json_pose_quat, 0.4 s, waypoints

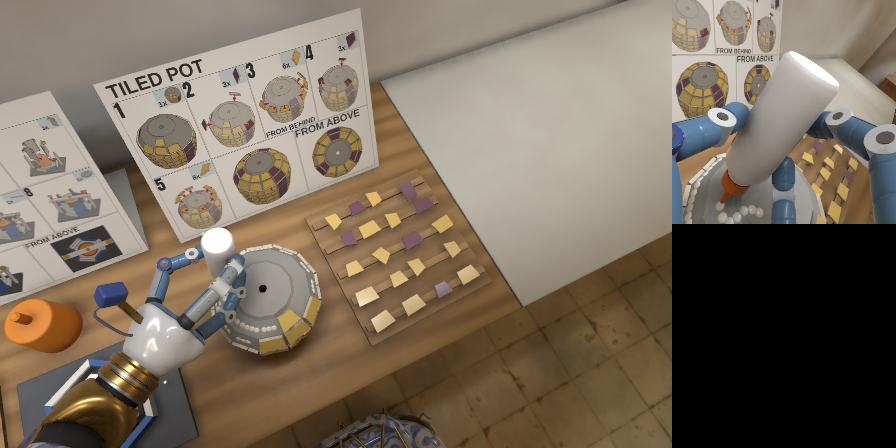R 544 74 214, 52 -84 -16, -85 -53 -1, 41, tips 0 -35 146, 20 13 146, -23 13 145. Base. Camera 351 42 713, 34 -22 -91, -44 -89 5
{"arm": {"position": [0.544, 0.074, 0.214], "rotation": [0.312, 0.665, -0.371, 0.568], "gripper": 0.041, "thumb": [0.000, -0.035, 0.146], "index": [0.020, 0.013, 0.146], "middle": [-0.023, 0.013, 0.145]}, "base": [0.000, 0.000, 0.000]}

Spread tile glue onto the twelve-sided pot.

{"arm": {"position": [0.555, 0.064, 0.212], "rotation": [0.311, 0.665, -0.371, 0.569], "gripper": 0.025, "thumb": [0.000, -0.020, 0.142], "index": [0.016, 0.001, 0.142], "middle": [-0.023, 0.006, 0.144]}}
